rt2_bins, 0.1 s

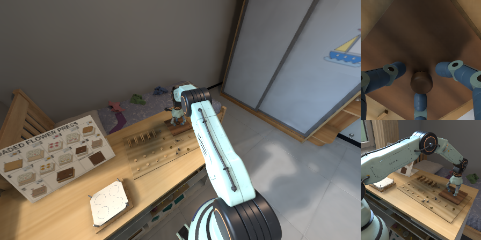R 598 -238 49, -1 1 -100, 12 -99 -1, 44, tips 0 -30 147, 26 15 146, -26 15 146. Base. Camera 36 161 751, 57 -43 -70, -60 -80 0

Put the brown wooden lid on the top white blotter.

0 128 128 128 128 128 128 191 128 128 128 128 128 128 128 128 128 128 128 128
